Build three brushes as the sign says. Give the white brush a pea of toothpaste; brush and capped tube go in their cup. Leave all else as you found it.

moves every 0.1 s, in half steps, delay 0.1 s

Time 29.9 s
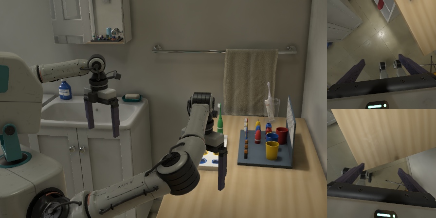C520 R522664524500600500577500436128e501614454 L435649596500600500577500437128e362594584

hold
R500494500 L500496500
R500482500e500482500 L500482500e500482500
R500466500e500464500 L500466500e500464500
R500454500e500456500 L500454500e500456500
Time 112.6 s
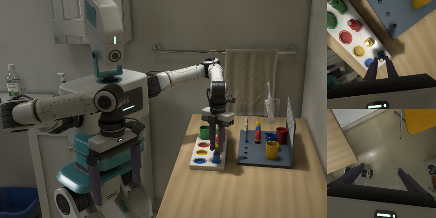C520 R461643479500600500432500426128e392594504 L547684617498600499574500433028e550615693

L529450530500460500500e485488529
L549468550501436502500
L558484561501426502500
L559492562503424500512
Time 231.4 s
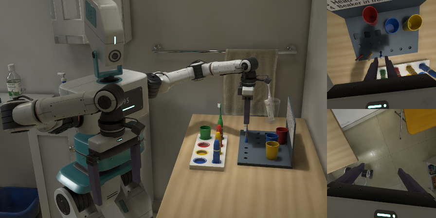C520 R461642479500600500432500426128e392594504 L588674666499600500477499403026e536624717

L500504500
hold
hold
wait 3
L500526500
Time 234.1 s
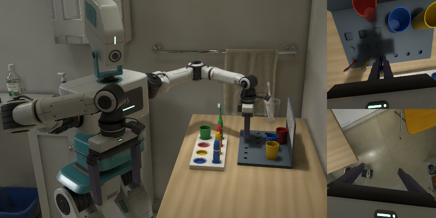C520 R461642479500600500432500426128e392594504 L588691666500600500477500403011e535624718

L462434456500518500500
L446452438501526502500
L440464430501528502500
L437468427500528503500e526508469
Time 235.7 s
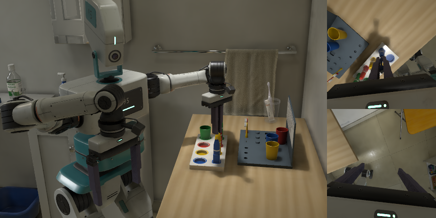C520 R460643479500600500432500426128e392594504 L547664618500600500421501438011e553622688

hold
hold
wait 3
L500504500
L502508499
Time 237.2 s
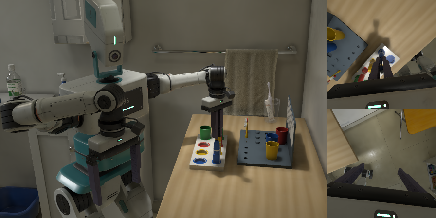C520 R460642479500600500432500426128e392594504 L547668617500600500421500438011e552623689

hold
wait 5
L500502500
L500506500
L500510500
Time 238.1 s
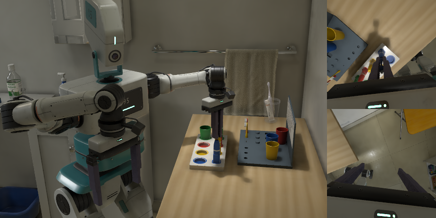C520 R460642479500600500432500426128e392594504 L547668617500600500421500439011e552623689

L500512500
L500514500
L498518501
L500520503
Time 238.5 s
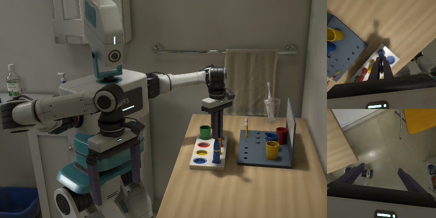C520 R460642479500600500432500426128e392594504 L547669617501600500421500438011e552623689

L501522502
L501526502
L501526502
hold
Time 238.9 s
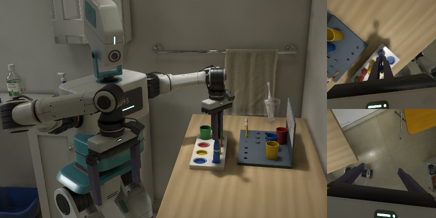C520 R460643479500600500432500426128e392594504 L547670617501600500421500438011e552624689

L500522503
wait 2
L500516500
L498510501
L500504503
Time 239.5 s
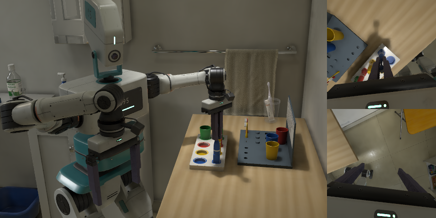C520 R460643479500600500432500426128e392594504 L547670617501600500421501438011e552624689

L500500503501500502515
hold
L500500500
hold
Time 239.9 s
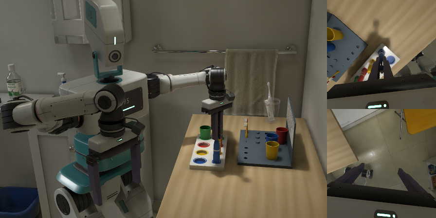C520 R461642479500600500432500426128e392594504 L547670617500600500421500438013e552624689

hold
hold
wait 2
L500472500
L500442500
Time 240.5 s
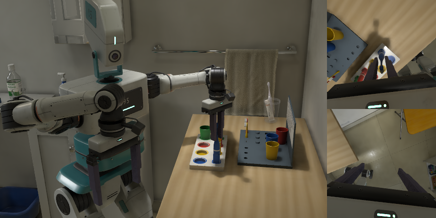C520 R461642479500600500432500426128e392594504 L547670617500600501421500438026e552624689

L499418498e501452486
L500402500e496430490
L501396502e494430487
L502402506500498500500e488430492
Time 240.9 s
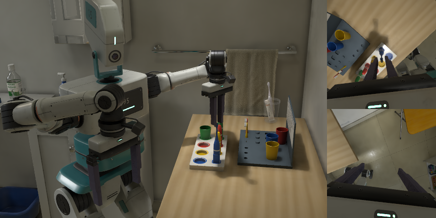C520 R461642479500600500432500426128e392594504 L547650617500600500421500438026e552614686

L518432527500492500500e483452517
L537466552500484500500e478478545
L550504567500478500500e479506561
L554532575500476500500e478530569
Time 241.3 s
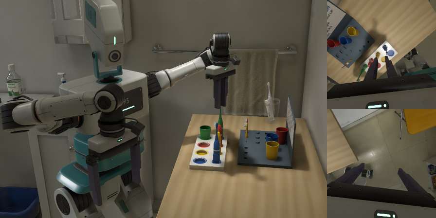C520 R460643479500600500432500426128e392594504 L553638625500600500427500432026e549604690

L556546576500476500500e478540564
L556546576500476500500e478542557
L556546576502476499500e475542554
L556546576502476499500e474536546
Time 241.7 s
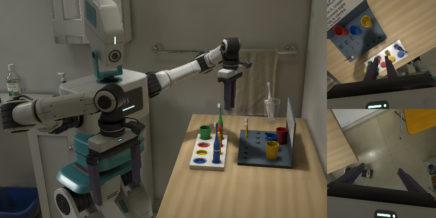C520 R461642479500600500432500426128e392594504 L565647642500600499441499419026e544612705

L556544576502476499500
L556544576502476499500
L556544576500476500500
L556544576500476500500
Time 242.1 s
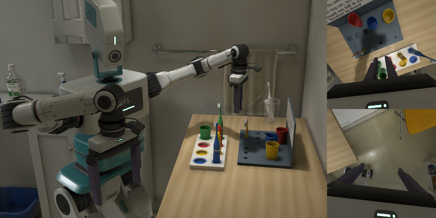C520 R460642479500600500432500426128e392594504 L577657659499600500457500410026e538620714

L556546576502476499500
L553548570500478497500
L540548555500482497500
L527548537502488499500
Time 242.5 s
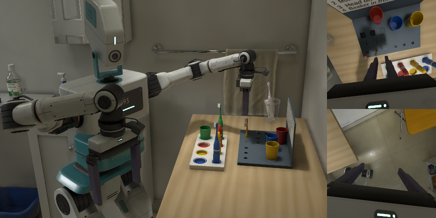C520 R461642479500600500432500426128e392594504 L589668675499600499473499404026e533624719

L514536519502494499500
L507522508
L501510502
L500504500
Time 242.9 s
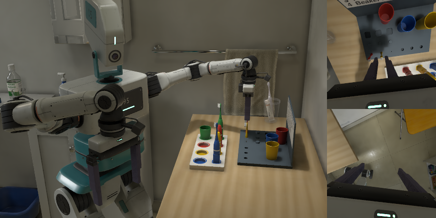C520 R460642479500600500432500426128e392594504 L592675679500600500477500403026e532625721

hold
hold
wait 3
L502528499
L503556497
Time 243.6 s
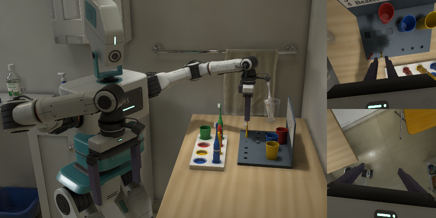C520 R460642479500600500432500426128e392594504 L592676679500600500477500403026e532625721

L502574499
L500578500
L498570501
L500554500
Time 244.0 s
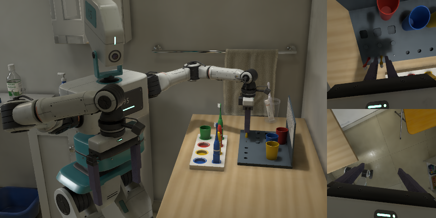C520 R461643479500600500432500426128e392594504 L592692679500600500477500403026e531626722

L500530500
hold
hold
L500498500500500500474
